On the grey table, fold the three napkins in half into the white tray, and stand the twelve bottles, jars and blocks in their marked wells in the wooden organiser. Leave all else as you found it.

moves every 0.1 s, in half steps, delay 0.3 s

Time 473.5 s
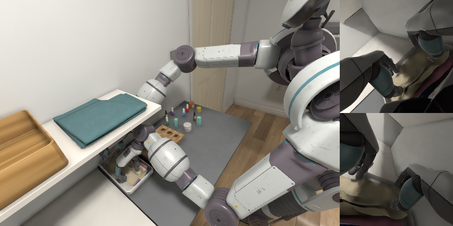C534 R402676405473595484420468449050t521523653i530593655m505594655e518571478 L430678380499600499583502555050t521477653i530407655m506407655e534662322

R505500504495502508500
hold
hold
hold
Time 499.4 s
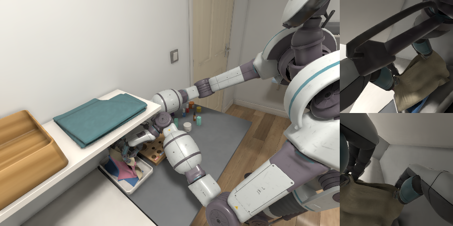C534 R404653406452584474426445460000t522550652i528572655m507569654e548625490 L434653383455585472573553544000t522446651i529429654m506433653e534662316

R500458496489502521500 L501458494486502523500
R500466496490502518500 L501464494488502519500
R500474496492502514500 L501474497492502514500
R501482497495502510500 L501482497495502510500
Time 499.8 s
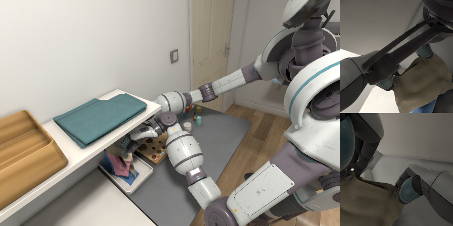C534 R404643405438572468436431467000t522550652i528572655m507569654e553633487 L434643381441572465563569536000t522446651i529429654m506433653e531659311

R502492499
hold
hold
hold
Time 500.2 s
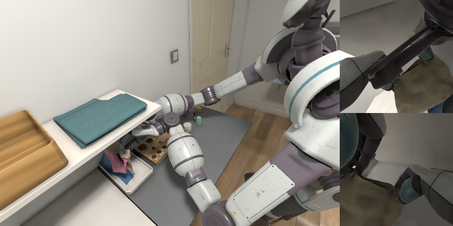C534 R404637404432565466442424471000t522550652i528572655m507569654e555637485 L434637380433564462556577531000t522446651i529429654m506433653e530658308

L500500500
hold
hold
hold
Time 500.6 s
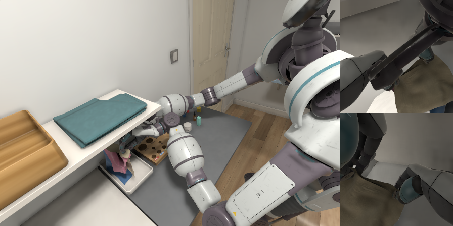C534 R404637404432564466442424471000t522550652i528572655m507569654e555637485 L434637380433564462556577531000t522446651i529429654m506433653e530658308

hold
hold
hold
hold
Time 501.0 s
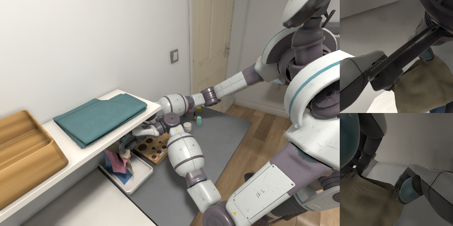C534 R404637404432564466442424471000t522550652i528572655m507569654e555637485 L434637380433564462556577531000t522446651i529429654m506433653e530658309

hold
hold
hold
hold
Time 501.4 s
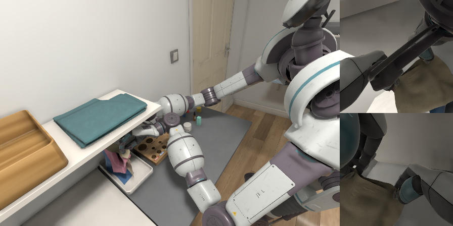C534 R404637404432564466442424471000t522550652i528572655m507569654e555637485 L434637380433564462556577531000t522446651i529429654m506433653e530658309

hold
hold
hold
B499500500
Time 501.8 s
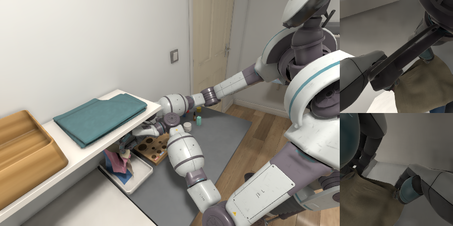C534 R404637404432564466442424471000t522550652i528572655m507569654e555637485 L434637380433564462556577531000t522446651i529429654m506433653e530658309

B492500500
R500500500 B480500500
B466500500
B454500500
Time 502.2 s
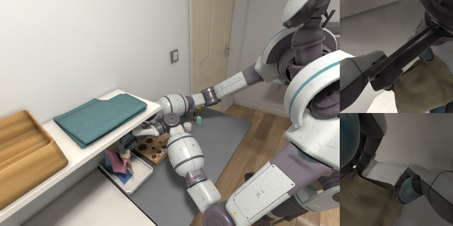C534 R404637404432564466442424471000t522550652i528572655m507569654e556637484 L434638380433564462556577531000t522446651i529429654m506433653e531658308

B445500501
B439500501
B436500501
B435500500
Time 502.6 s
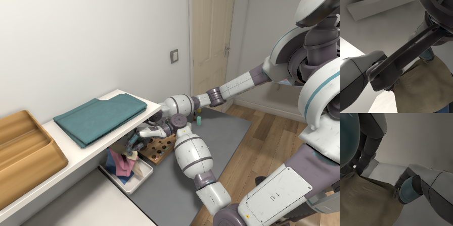C534 R419637400432565465442424471000t522550652i528572655m507569654e573637479 L448638376434564462556577531000t522446651i529429654m506433653e548658303

B437500500
B441500500
B448500501
B457500501
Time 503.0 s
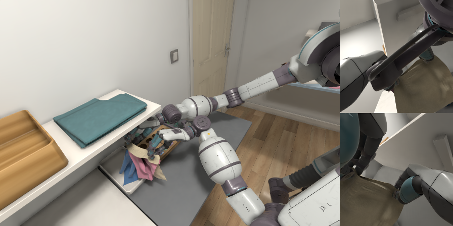C534 R445637392432564465442424471000t522550652i528572655m507569654e599637472 L475637368433564462556577532000t522446651i529429654m506433653e574658295

B469500500
B481500500
hold
R492506503500500500500
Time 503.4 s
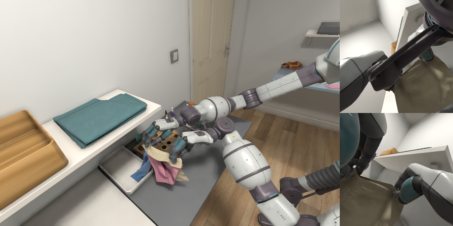C534 R466636385432564465443423471000t522550652i528572655m507569654e617637466 L496637362433564462555577532000t522446651i529429654m506433653e593658290

R494506501
hold
hold
L504496500
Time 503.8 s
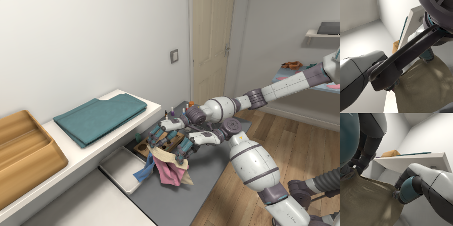C534 R468637385432564465443423471000t522550652i528572655m507569654e619637465 L498637361433564462556577532000t522446651i529429654m506433653e594658289

hold
hold
hold
hold
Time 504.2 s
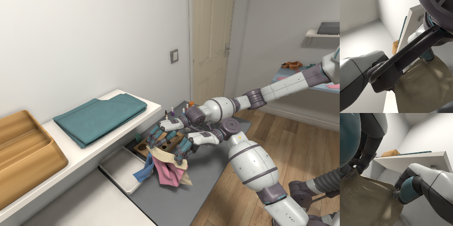C534 R468637385432564465443423471000t522550652i528572655m507569654e619637465 L498637361433564462556577532000t522446651i529429654m506433653e594658290

hold
hold
hold
hold
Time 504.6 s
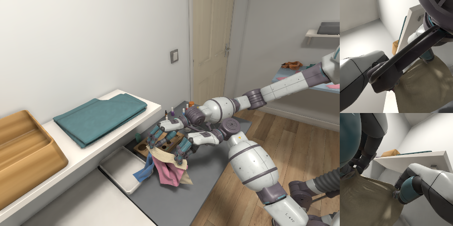C534 R468637385432564465443423471000t522550652i528572655m507569654e619637465 L498637361434564462556577532000t522446651i529429654m506433653e594658290

hold
hold
hold
R513500502502504499500 L509500499502504499500
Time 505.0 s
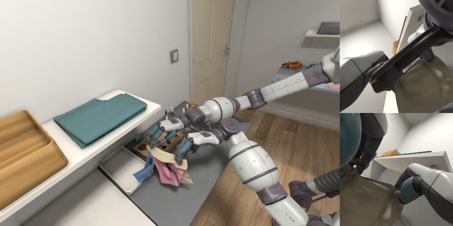C534 R468637385432564465443423471000t522550652i528572655m507569654e619637465 L498637361434564462556577532000t522446651i529429654m506433653e594658290

R526500505501506497500 L521500499501506497500
R540500508502510496500 L531500497502508496500
R546494514502512496500 L536496501504512495500
R548498520503512493500 L536500506503512493500
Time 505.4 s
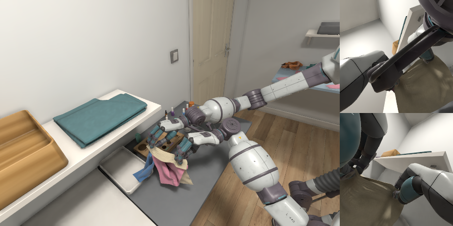C534 R469638385432565467442424472000t522550652i528572655m507569654e622641464 L499638361433565463557576531000t522446651i529429654m506433653e596659288

R545500527504512491500 L532502511502512492500
R539508532503512489500 L528508518504512488500e509504495
R535516535504510488500 L526516524504510488500e508506502
R534522536504510488500 L527522528504508488500e511508510
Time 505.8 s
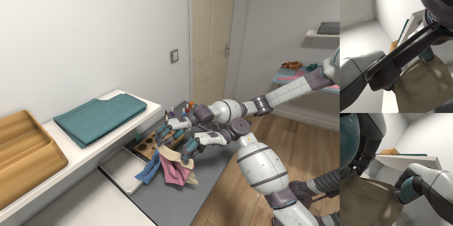C534 R479637389432568473436427475000t522550652i528572655m507569654e631650461 L506637362433568470562573528000t522446651i529429654m506433653e599660284

R535528537504510488500 L526528531506508487500
R533532538503510486500 L524530532505510485500
R533534538505510485500 L526534531503510486500
R531534535505508485500 L525534529503510486500
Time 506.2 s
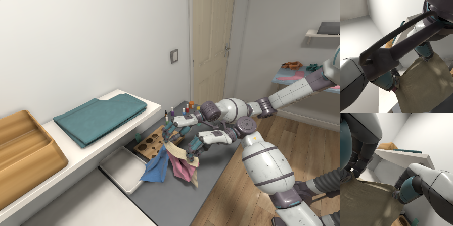C534 R486640395436574479429433478000t522550652i528572655m507569654e637653462 L511641367437574476569567526000t522446651i529429654m506433653e601661285

R531536535505508485500 L524534527505508485500
R531532535504510483500 L521532527505508485500e510508508
R532534532503510482500i501474489 L523534526504508483500
R530534529503508482500 L522536524504510483500
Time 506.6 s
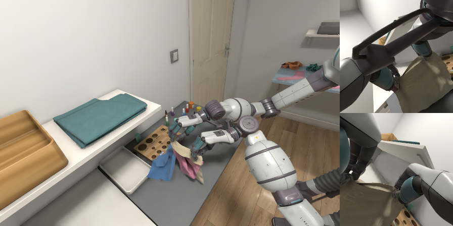C534 R494649405443581486421442482000t522550652i528572655m507569654e645655465 L517649374444581483578558522000t522446651i529429654m506433653e606665289

R528536530504508483500 L521536522504510483500
R531538530504508483500 L521536522504508483500
R531538530503510482500t505534484 L521536522503508482500
R530536529503510482500 L522536524503508482500e510504505
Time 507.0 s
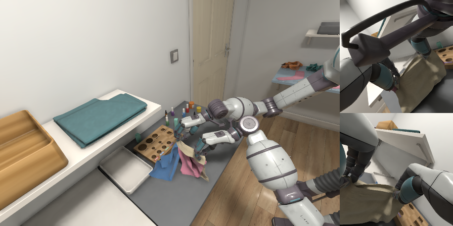C534 R501656412453588492413452486000t521550652i524571654m507569654e649656467 L522657380453588489586548519000t522446651i529429654m506433653e608666290

R531536528503508482500m500489494 L524536523504510483500e509504504
R532534529502508485500 L524536523504510483500e512506504
R535536530500510486500 L525536522502508485500e514508508
R535532530500510486500 L524530523502508487500e511506507
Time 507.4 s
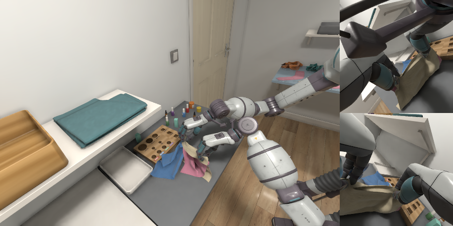C534 R508664418464593496407464491000t521550652i525571654m507569654e653656469 L527664385464593494592536514000t522446651i529429654m506433653e611668292

R537534529500510486500 L526532524502510487500
R537532529500508486500 L526534524500510486500
R538530528502508487500 L526532524500510486500
R539528530502510487500e522496517 L528530523502508487500
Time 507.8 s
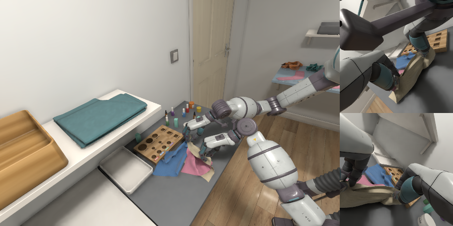C534 R516672425474596499404474497000t521550652i525571654m506569654e658657471 L533672390474596497596527509000t522446651i529429654m506433653e614669294

R538528528500510486500 L529528524502508487500
R537526529500506486500 L529524524502508487500
R532522525500506488500i504474489 L525520522500506488500
R524516520499504491500 L520516518499504491500
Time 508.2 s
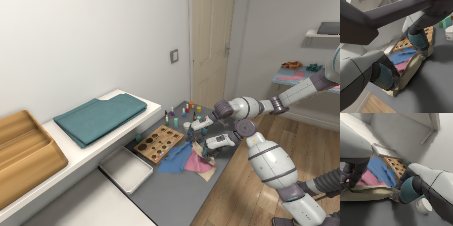C534 R525678431483599500402483504000t521550652i525571654m506569654e663656475 L539679395483599499599517502000t522446651i529429654m506433653e616671296

R518510515500502493500 L516510514500504493500e500500507
R510506508 Le498498501
Rt502535483 L501502502
R502502499
